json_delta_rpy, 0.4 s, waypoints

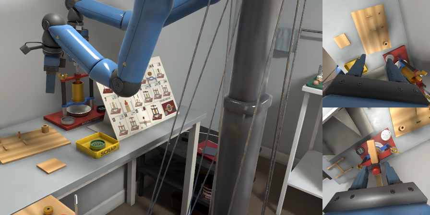R 629 81 279, 0 0 -100, 33 94 0, 48. L 502 298 231, 16 3 -99, 81 -57 12, 60. Base. Camera -467 909 595, 56 -74 -37, -78 -62 6

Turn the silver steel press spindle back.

{"right": {"position": {"x": -0.3, "y": 0.1, "z": -18.9}, "rotation": {"roll": 0.2, "pitch": -0.1, "yaw": -0.2}}, "left": {"position": {"x": 0.0, "y": -0.3, "z": 0.4}, "rotation": {"roll": 0.1, "pitch": 0.1, "yaw": -0.2}}, "base": {"forward": 0.3, "left": 0.1, "turn_left": 0.0}}
